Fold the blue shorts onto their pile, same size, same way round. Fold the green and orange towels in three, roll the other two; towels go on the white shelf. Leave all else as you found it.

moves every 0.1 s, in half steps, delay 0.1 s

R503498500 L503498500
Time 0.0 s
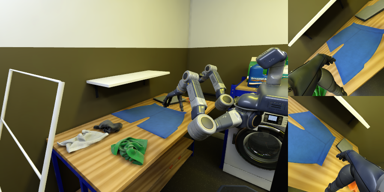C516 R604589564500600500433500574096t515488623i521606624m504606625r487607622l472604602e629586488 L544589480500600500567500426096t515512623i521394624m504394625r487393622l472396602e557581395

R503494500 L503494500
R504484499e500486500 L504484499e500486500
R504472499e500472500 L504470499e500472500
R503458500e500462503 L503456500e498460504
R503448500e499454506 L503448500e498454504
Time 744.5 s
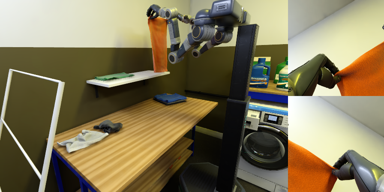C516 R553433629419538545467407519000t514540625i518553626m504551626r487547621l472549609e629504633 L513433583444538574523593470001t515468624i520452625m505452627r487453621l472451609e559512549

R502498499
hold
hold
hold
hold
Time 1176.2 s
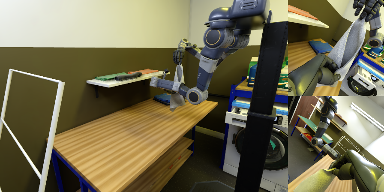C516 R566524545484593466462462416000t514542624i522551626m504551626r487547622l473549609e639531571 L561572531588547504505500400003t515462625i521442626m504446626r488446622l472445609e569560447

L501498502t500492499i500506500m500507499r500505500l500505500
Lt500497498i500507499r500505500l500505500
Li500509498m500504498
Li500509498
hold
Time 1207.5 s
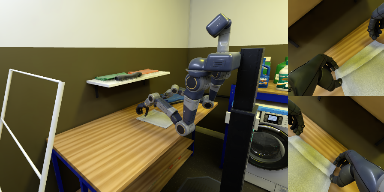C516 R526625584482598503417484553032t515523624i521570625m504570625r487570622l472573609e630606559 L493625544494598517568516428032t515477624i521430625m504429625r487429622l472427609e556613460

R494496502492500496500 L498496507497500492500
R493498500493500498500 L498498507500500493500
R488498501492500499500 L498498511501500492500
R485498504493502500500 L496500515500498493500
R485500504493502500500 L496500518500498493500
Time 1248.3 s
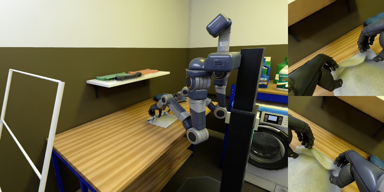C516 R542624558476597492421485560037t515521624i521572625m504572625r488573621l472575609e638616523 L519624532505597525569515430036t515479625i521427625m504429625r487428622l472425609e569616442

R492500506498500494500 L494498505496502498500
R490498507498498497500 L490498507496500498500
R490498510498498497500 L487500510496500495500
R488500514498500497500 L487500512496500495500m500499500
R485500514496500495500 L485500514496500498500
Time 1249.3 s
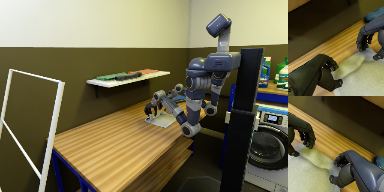C516 R534624565484598485419496558037t515521624i521572625m504572625r488573621l472575609e626614535 L511624539512598518569504428036t515479625i521428626m504428626r487428622l472425609e565614459

R486500511 L486500511
R490500510499500498500 L489500508499500498500
R495500504
L500500500
hold
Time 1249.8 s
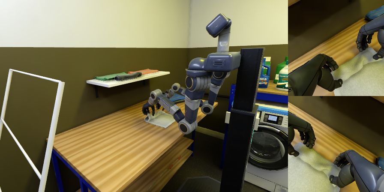C516 R531625568486598484418498558037t515521624i521572625m504572625r488573621l472575609e624613538 L508625542514598516568502427036t515479625i521428626m504428626r487428622l472425609e563613463

R502498499
hold
Rt500502500i500499500r500499500l500499500 L500498500m500501500
R497500502t500501500m500499500 L497500502499500498500
R492502506500500497500 L492502506
R486504508499498496500 L487504510498502497500
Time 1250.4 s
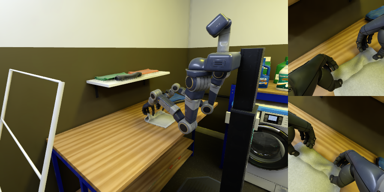C516 R530625568486598484418498558035t515522624i521572625m504572625r488572621l472574609e623613539 L508625542515598515568501427036t515479625i521428626m504428626r487428622l472425609e562613464

R483504510496498495500 L483504510496502498500
R484506512496500495500 L481506511495500496500
R486510511496500495500 L484510512496500495500
R487510510496498495500 L487512510496502495500
R489512508496498495500 L488512507495502496500
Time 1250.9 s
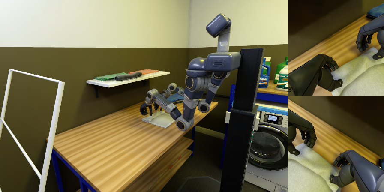C516 R526627571492598480418504557035t515522624i521572625m504571625r488572621l472574609e617611543 L503627546518598511567496426036t515479625i521428626m504429626r487428622l472425609e559610471

R494512505498500497500 L491512504496502498500
R497514502498500497500 L497512502496500498500
R498516501498498497500 L500514500498500497500
R499516498498498497500 L500518500498502497500
R502518499 L500520500496502498500
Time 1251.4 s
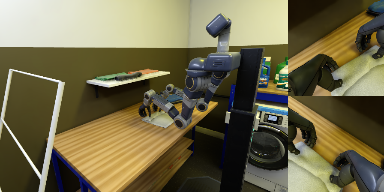C516 R524632573496597478417509555035t515522624i521572625m504571625r488572621l472574609e616610545 L501631547522597507566491426036t515479625i521428626m504429626r487428622l472425609e557609473

R502518499499500498500 L502518499498500497500
R502516499 L502514499499500498500
R502510499499500498500 L502510499499500498500
L502508499m500499500
Lt500499500
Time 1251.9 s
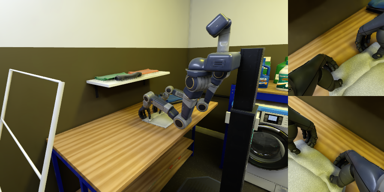C516 R524635573498597476417512555034t515522624i521572625m504571625r488572621l472574609e616610544 L501635547524597505566488426035t515479625i521428626m504429625r487428622l472425609e557609473

hold
Lm499498501
Rt500503500i500496500m500496500r500496500l500496500 Lt500494500i500505500m499502501r500504500l500503500
Rt500504500i500495500m500495500l500495500 Lm500503501r500505500l500504500
Rt500504500i500495500m500495500r500496500l500495500 Lt500494500i500506500m500504501r500505500l500505500
R499500498t500505500i500495500m500495500r500496500l500495500 Lt500493500i500506500m500504501r500505500l500505500
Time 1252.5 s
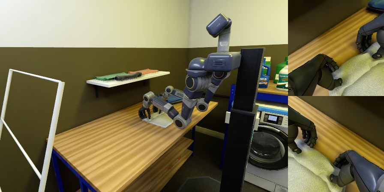C516 R524636572498597476417512555027t515524624i521567625m504567625r488568621l472569609e616610544 L501635547524597505566488426027t516475625i521433626m504433625r487432622l472429609e557609473

Ri500495500m500495500r500496500l500495500 Li500506500m500504501r500505500l500505500
Rt500505500i500494500m500495500r500496500l501494500 Lt499493499i500506500m500505500r500505500l500506500
Rt500506500i500494500m500495500r500496500l501494500 Lt499492499i500506500m500505500r500505500l500506500
Rt500506500i500494500m500495500r500496500l500494500 Li500507499m500505500r500505500l500506500
Rt500507500i500493500m500495500r500496500l500495500 Lt499498499i500507499m500505500r500505500l500506500
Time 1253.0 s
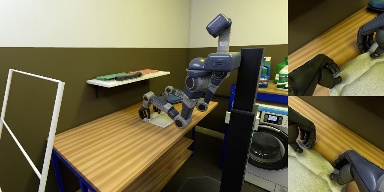C516 R524635572498597476417512555016t515528625i521559626m504559626r488562621l473560609e616610544 L501635547524597505566488426013t516469625i521442626m504440625r487440622l472438610e557609473

Rt500508499i500493499m500494499r500496500l500495500 Li500506499m500505500r500505500l500506500
R502502499i500492499m500494500r500496500l500494500 Li500506500m500505500r500506500l501506500
Rt499504499i500493499m500494500r500495500l500494500 Li500505500m500505500r500506500l501506500
Ri500493499m500494500r500495500l500494500 L502504496i500507499m500506500r501506500l500506500
Ri500494498m500493499r500495500 Lm500506499r501507499l500505499
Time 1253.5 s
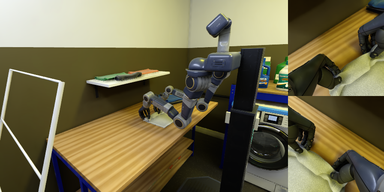C516 R524635573497597476417511555008t516529626i521552626m504552627r488555622l472551610e616610544 L501635547524597505566488426009t515472625i522449626m504446626r487448622l472448610e557609473

Rt500513497i499494498m501497498r500492500 Lm500507499
Rt501526492i499490496m501495496 Lt500490498i499504498m500503498
Rt503536487i498485493m501492495 Lt501479494i498510496m500505497
Rt503536486i498483492m501490495 Lt502469489i498515493m501507495r500501500
Lt503468488i498516493m501508496
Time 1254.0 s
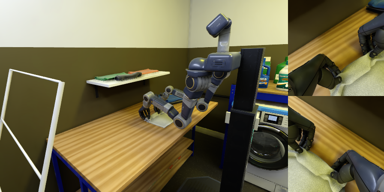C516 R524635572498597476417512555004t516532625i521551626m504552626r487548622l472549610e616610544 L501635547524597505566488426004t515469624i520451625m504449625r488452622l473451609e557609473

Li499516493
Li501517493m500509496
Ri499481492 Lt503470488i499517492
Lt502469488i497517492m501510496
Lt502469487
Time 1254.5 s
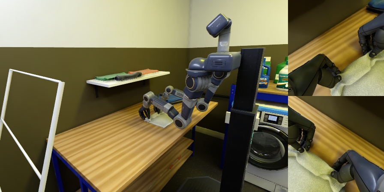C516 R524635572498597476417512555004t516532626i521550626m505552626r487548622l472549610e616610544 L501635547524597505566488426002t516467625i521451625m503451625r488452622l473451609e557609473

hold
Rt503534486 Lt502469487
Rm499489495
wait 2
R504500499504500505500t503535485m502489494 L503502498502500503500
R506498501506502508500 L506500495506498508500
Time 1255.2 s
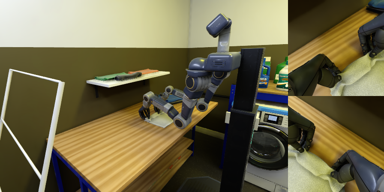C516 R524635572497597476417511555004t515532626i522550626m502551626r488548622l472549610e616610544 L501635547524597505566488426001t516467625i521451625m504451626r488453622l473451609e557609472

R508492501510504513500 L508496494511496512500
R512488499512506516500i497481491 L510490493516496515500m501510495
R512486499514506519500 L510486490517494517500
R510484497514504519500 L510482490517494517500
R511482494512504516500 L510480490516496515500
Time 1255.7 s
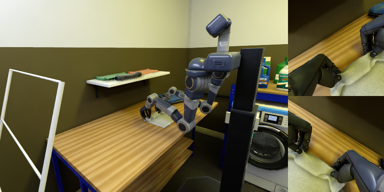C516 R526633573483598487419493559003t516533625i522551626m503551627r488548622l472549610e625614537 L503633546511598518569506428001t516466624i521451625m504451626r488453622l473451609e563614462

R512480493511504514500 L510480490514496512500
R513478490508504514500 L512480489513496510500
R513478488508504514500 L513478488511498512500
R513480488510504513500 L513480488511498512500
R515484486510502513500 L512484486513496510500
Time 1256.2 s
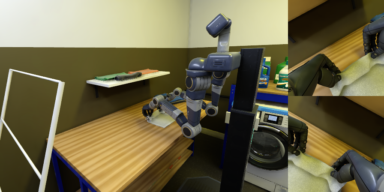C516 R528627571469595497424477560003t516533625i522551626m503552627r488548622l472549610e632615529 L505627544498595531569523432001t516466624i521451625m504450627r488453622l472451609e567615451

R516486485511502514500 L515486486513496510500
R516488485511504514500 L518488484511496512500
R516490485510504513500 L518492484511496512500
R516492485508504511500 L516492485511498512500
R515494486506502511500 L513494488509498508500
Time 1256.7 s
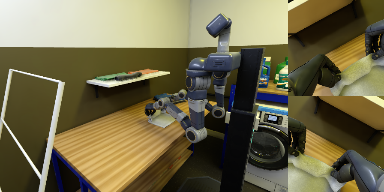C516 R532624568458590507429462560003t516534625i522552626m503552627r488548622l472549610e641616520 L509624541488590541569538438000t516466624i521450625m504450627r488453622l473451609e570615438

R512496489504500509500 L511498492506498505500
L506498495
L503498498
R502500499
hold
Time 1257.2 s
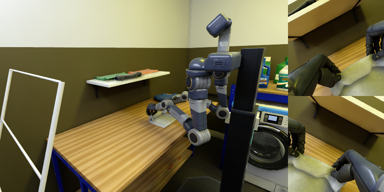C516 R533623566453588509432457559003t516534625i522552626m503552627r488548622l472549610e644615518 L510623539484588544568542440000t516466624i521450625m504450627r488453622l472451609e571615434

hold
hold
R500502500502502503500 L500502500505500504500
R498506504505504506500 L498504501508498507500
R498510504508504511500 L496508501509496508500
R497510502511504514500 L497512502511496512500
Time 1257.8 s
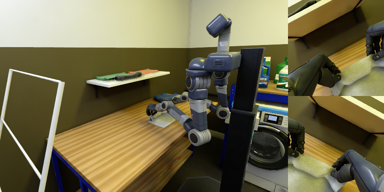C516 R533624567451586512434454559003t516534625i523552626m503552627r488548622l472549610e646615516 L510624540481586547567547443000t516466624i521450625m504450627r488453622l472451609e571615432

R498514501511504514500 L498516501514496512500
R501516502511504514500 L499514498514496512500
R503518500511504514500 L500516497512496513500
R503516498510502513500 L503518498511496512500
R505512494507502510500 L508514497508498507500
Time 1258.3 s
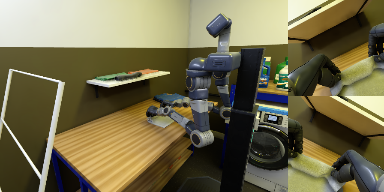C516 R532628567440577522443440556002t516535625i523552626m503552627r488548622l472549610e650614511 L509628540470577556563560451000t516465624i521450626m504450627r488453622l472451609e573614427

R508506491 L508506494505500504500e500498487
R512502489500500503500 L512502489
R515500486 L516500485501500502500
R518500484501500502500 L518500484
R519500486 L519500486
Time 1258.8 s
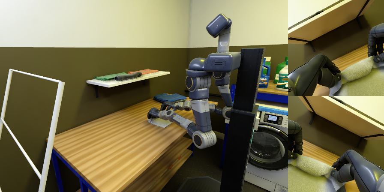C516 R535630565438575524446437555002t516535625i523552626m503552627r488548622l472549610e652612505 L512629538467574559561564454000t516465624i521450626m504450627r488453622l472451609e574612422

R518500487 L516500488
R514502489 L513502488
R514502489 L513502488
R515502486 L515502486
R515500486 L515500486
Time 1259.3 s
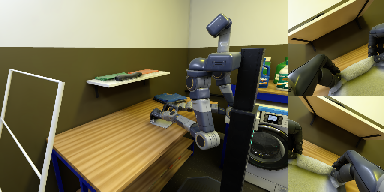C516 R539630561438574524446436555002t516535625i523552626m503552627r488548622l472549610e655610500 L516630535467574559562564454000t516465624i521450626m504450627r488453622l472451609e576611418

R515502486 L515502486
R514502489 L515504486
R514504489 L514502489
R514504489 L513504490
R513504490 L512504489
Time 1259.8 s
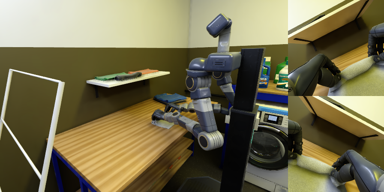C516 R543631558438574524446436555002t516535625i523552626m503552627r488548622l472549610e658607495 L520631531467574559561564454000t516465624i521450626m504450627r488453622l472451609e578609414

R510502493 L510504490
R508504494 L508504494
hold
hold
hold
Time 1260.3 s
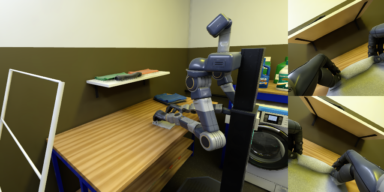C516 R544632557438574525446436555002t516535625i523552626m503552627r487548622l472549610e658606493 L521631530467574559561564454000t516465624i521450625m504450627r488453622l472451609e579608413

R505498496t502528488i497483493m502492495r500502500l500502500 L503500498t502474489i498515493m501508495r500498500l499498501
R507496492499500498500t500512495i498498498m501504498r499512501l498508501 L508498494499500498500t500490496i499499499m500495498r500492500l498489502
R510494490496498495500t499492499i500515500m500516499r499521500l498520501 L511496492495500496500t499509500i500483501m500484500r499481501l499479501
R512492489494498492500t500485499i502521499m500519499r500521499l500520500 L513492490492502493500t499517500i500480500m501482499r500479500l501478500
R513490488492498489500t500483500i501521497m500518499r501513499l502517499 L516488488490504490500t499519501i500479499m501483499r501486499
R516488488490498487500t500490500i500512498m500509499r501507500l502508499 L515488486487504490500t500510501i500490499m500489499r500490499l501492499
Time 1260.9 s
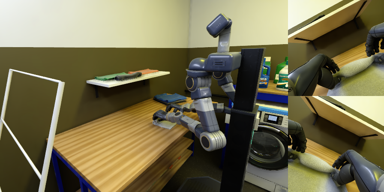C516 R547631554441578521442441556030t515524624i521568626m504569625r487570622l471570610e664606498 L524630528471578556563559451028t515475624i521432626m504433626r487432622l472429610e577607410

R513486490491496484500t500497500i500503500m500503500l501505499 L510488490486504488500m500495500r500494500
R506486495490496483500r500502500 L506486495485504486500t500499500
R500484500487496482500t500501500 L503484500484504485500i500501500
R497482502486494481500i500499500m500499500 L500482503483504483500
R497480502486494478500 L496480505483506483500
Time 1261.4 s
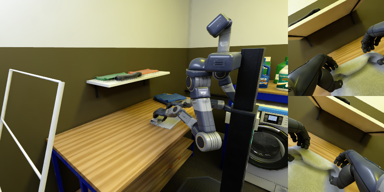C516 R549627552453588510432457560041t515519624i521575625m504575625r488575622l472577609e663610509 L526627526484588545568543441041t515481624i521426625m504425625r488425622l472424609e571609413

R497480502487494480500 L496480505483506483500
R496482505486494481500 L498482504483506483500
R495486504486494481500 L496484505483506483500
R494488505486496481500 L495488506484504485500
R495494506489496481500 L494494505485504486500
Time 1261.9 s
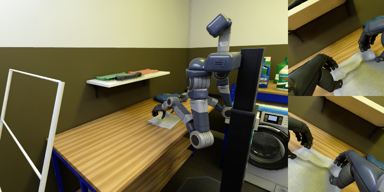C516 R548623553471595495422479560040t515519624i521574625m504574625r488575622l472577609e648615517 L525623527501596530570521431040t515481624i521426625m504425625r488425622l472424609e570615430

R493498508492496486500 L492498506487504490500
R492498509494498492500 L492498509492502493500
R488500511495500494500 L488500511494502495500
R484500515494498492500 L484502512494502495500
R482502516495498494500 L482502516494502495500
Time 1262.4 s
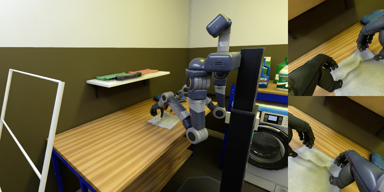C516 R545623555481597487420492559040t515519624i521574625m504574625r488575622l472577609e636616523 L523623529510597520569508428040t515481624i521426625m504425625r488425622l472424609e569616444

R482502516495498494500 L482502516494502495500
R487502512 L487502512496500495500
R490500507498500497500 L492500509498500497500
L495500504
R500498500
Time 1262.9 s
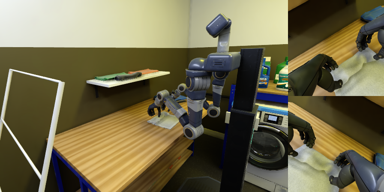C516 R541623559486598484419498558040t515519624i521574625m504574625r488575622l472577609e630616527 L519623533514598516568502427040t515481624i521426625m504425625r488425622l472424609e568615452

hold
hold
R498500504t500504500i500496500m500495500r500495500l500495500 L496498501t500495500i500505500m500505500r500505500l500505500
R493502510499498498500 L490500503499500498500
R489502516t500504500i500496500m500495500r500495500l500495500 L485502506498500497500t500495500i500505500m500505500r500505500l500505500
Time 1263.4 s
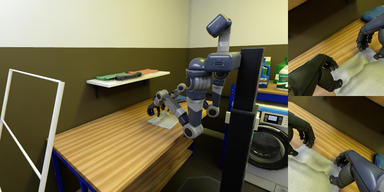C516 R540624560487598483418499558034t515522624i521571625m504570625r488571622l472573609e629615528 L517624533514598515568501427033t515477624i521430625m504429625r488429622l472427609e568615454

R486502518499498498500t500503500i500496500m500495500r500495500l500495500 L482502509498500497500t500496500i500505500m500505500r500505500l500504500
R484504519498498497500t500503500i500496500 L479504508t500499500i500501500m500501500
R484506519499498496500t500503500i500497500m500498500r500498500l500498500 L479506508496500498500t501492498i500504499m500502499
R486506518499498496500t500503500i500498500 L482508509496500498500t500498500i500501500m500501500
R487508517498498497500t500505499i500497499m500498499 L482508506498500497500t501492498i500505499m500503499
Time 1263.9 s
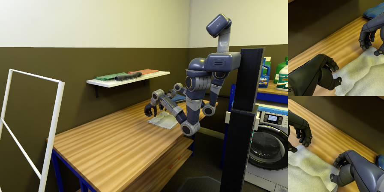C516 R536625566491598481417503556025t515526624i521566625m504566625r488566622l472568609e623614532 L511625536517598512568497427021t515470623i521435625m504433625r488434622l472431609e566614461

R489510516t500502500i500499500m500500501 L485510506498500497500t501484495i500510497m500506498
R491510512498500497500t500507499i500497500m500498500 L486510505t499503501i500499500m500500501
R493510508498498497500t500499501i500501501m500501501 L488512504497498500500m500498501
R495512506498498497500m500501500 L492512503496498498500
R496512505498498497500 L495512504498500497500i500498501
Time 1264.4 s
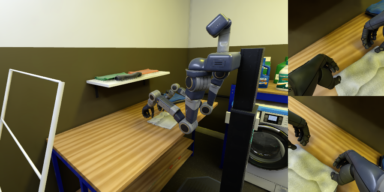C516 R534629569494598479416507555021t515529624i521565626m504565626r488566622l472568609e620613534 L508629537520598510569493428022t515471624i521435625m504434625r488434622l472431609e564613464

R497512502498498497500 L497514500498500497500
R500516500498498497500 L499516498496500495500
R502518499 L500516500495502496500e501496512
R502518499499500496500 L500516500496502498500e503496510
R502518499 L503518500498500497500
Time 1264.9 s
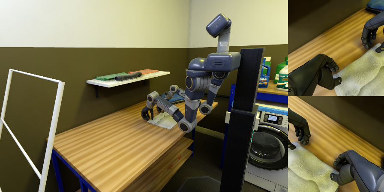C516 R533633569498597477416511553023t515528625i521566626m504566626r488566622l472568609e619613535 L507633538523597506567488427023t514472624i521434626m504434625r488434622l472431609e564612466

R499514498499498498500 L502516499498500497500
R500510497499498498500 L500512497
R502506499
Lt501500500
Rt499500500 L502502499
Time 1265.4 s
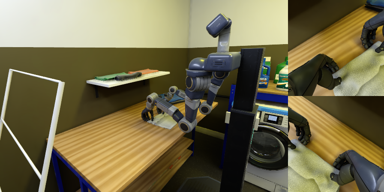C516 R533636569499597476416513552023t515528624i521566626m504566626r488566622l472568609e619613535 L507636538524597505567487427023t515472624i521434626m504434625r488435621l472431609e564612466

hold
Rt499504500i500495500m500495500r500495500l500496500 Lt500495500i500505500m500503501r500503500l501505500
Rt499505500i500494500l500495500 Lm500504500r500504500l501506500
Rt500505500i500494500m500494500r500495500l500495500 Lt500495500i500506500m500505500r500505500l500506500
Rt500506500i500494500m500494500r500495500l500495500 Lt500495500i500506500m500505500r500505500l500505500
Rt500507500i500494500m500494500r500495500l500495500 Lt500494500i500506500m500505500r500505500l500506500
Rt500503499i500493499m500494499r500494500l500495500 Lt500493499i500507499m500505500r500505500l500506500
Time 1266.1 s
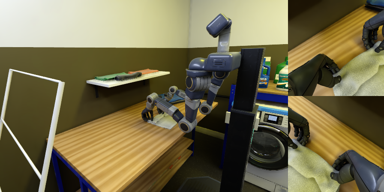C516 R533635569499597476416513552012t516530626i521557626m504558626r488558622l472560609e619613535 L507636538524597505567486427010t515467625i521443626m504441625r488442622l472441609e564612466

Ri500492499m500493499r500494500l500495500 Lt500492499i500507499m500505500r500505500l500506500
Ri500493499m500493499r500494500l501495500 Lt500497499i500507499m500505500r500505500l500506500
Ri500493498m500494499r500494500l501495500 Li500507499m500506500r500505500l500506500
Rm500494499r500495500l500495500 Li500507498m500507499r500505500
Rt499510498i499496499m500498499l500495500 Lm500507499r500505500
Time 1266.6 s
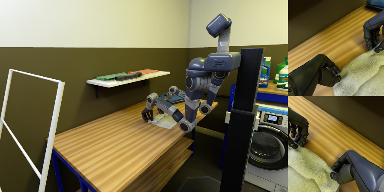C516 R533636569499597476416512552005t516529625i521549625m504550626r487549622l472552609e619613535 L507636538525597505567487427005t515468625i522448626m504447626r488449622l472450610e564612467

Rt500521494i499491497m501496498 Lt500491498i499505498m500503498
R502502499t502531489i498485494m501494496 Lt502480494i498510496m500504497
Rt502532487i498484493m501492496 Lt503470489i498515494m500506496
Ri497484492m501491495 Lt504469486i498517492m501507496
Rt502532486i497483492 Lt503469486i496517492m501508496
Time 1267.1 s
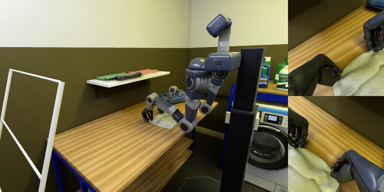C516 R533635569499597476416513552002t517533625i521548625m505550626r487547622l473549609e619613535 L507636538525597505567486427000t516463625i525450626m504449625r488453622l472451610e564612466

Rm500490495
Lt504471487i497519492
Lm501508496
Rt502533486
Lm500509496
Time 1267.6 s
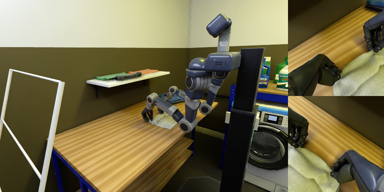C516 R533636569499597476416513552001t517533625i522548625m503550626r487547622l473549609e619613535 L507636538525597505567486427000t515463625i523450626m505449625r488453622l472451610e564612467

Lm500509496
hold
Lt503470487
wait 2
R504500499502502503500 L500500497502500503500t503470486
R507496500506504508500 L502498496506498508500
